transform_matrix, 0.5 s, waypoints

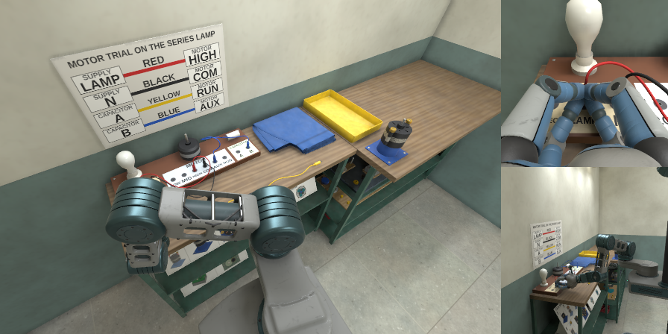R 640 259 60, 95 10 -29, -13 -72 -68, 2, tips 0 -9 155, 8 0 156, 0 12 157, -14 0 157. Base. Camera 11 129 749, 60 -29 -74, -44 -90 0
matrix: 0.279 -0.126 0.952 0.640 -0.683 -0.723 0.105 0.259 0.675 -0.680 -0.288 0.060; gripper: 0.002; thumb: 0.000 -0.009 0.155; index: 0.008 0.000 0.156; middle: 0.000 0.012 0.157; ring: -0.014 0.000 0.157
base: 0.000 0.000 0.000

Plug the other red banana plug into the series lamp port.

matrix: 0.282 -0.130 0.951 0.640 -0.678 -0.728 0.101 0.259 0.679 -0.673 -0.293 0.060; gripper: 0.021; thumb: 0.000 -0.021 0.158; index: 0.019 0.000 0.157; middle: 0.000 0.019 0.157; ring: -0.020 0.000 0.158
base: 0.000 0.000 0.001
